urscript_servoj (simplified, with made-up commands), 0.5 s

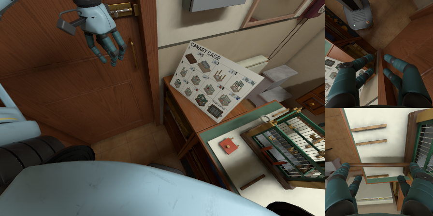R joints 106 72 -114 46 -73 83 33, 467 -635 153, 12 7 -99, -50 87 0, 112, tips 18 -69 130, 19 71 128, -19 53 134, -19 -50 135. L joints 127 60 -95 107 116 -110 -51, 404 259 351, 0 1 -100, 20 98 0, 21, tips 19 18 131, 19 -18 131, -19 -19 131, -19 18 131. Torso joints 736. Base. Head 14 57. Camera 121 16 563, 52 13 -84, 24 -97 0
right: servoj([1.8446, 1.2514, -1.9855, 0.8023, -1.2787, 1.4419, 0.5679])
right: rq_move(0)
right: set_thumb([0.018, -0.069, 0.130])
right: set_index([0.019, 0.071, 0.128])
right: set_middle([-0.019, 0.053, 0.134])
right: set_ring([-0.019, -0.050, 0.135])
left: servoj([2.2080, 1.0497, -1.6638, 1.8612, 2.0186, -1.9181, -0.8953])
left: rq_move(208)
left: set_thumb([0.019, 0.018, 0.131])
left: set_index([0.019, -0.018, 0.131])
left: set_middle([-0.019, -0.019, 0.131])
left: set_ring([-0.019, 0.018, 0.131])
set_torso([0.736])
set_base([0.000, 0.000, 0.0000])
set_head([0.2459, 1.0000])

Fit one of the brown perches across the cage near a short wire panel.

right: servoj([1.8469, 1.2566, -1.9852, 0.8055, -1.2799, 1.4423, 0.5662])
right: rq_move(5)
right: set_thumb([0.018, -0.061, 0.133])
right: set_index([0.019, 0.058, 0.134])
right: set_middle([-0.019, 0.057, 0.134])
right: set_ring([-0.019, -0.054, 0.135])
left: servoj([2.2110, 1.0506, -1.6619, 1.8672, 2.0217, -1.9190, -0.8894])
left: set_thumb([0.019, 0.019, 0.130])
left: set_middle([-0.019, -0.018, 0.132])
set_base([-0.007, -0.010, -0.0887])
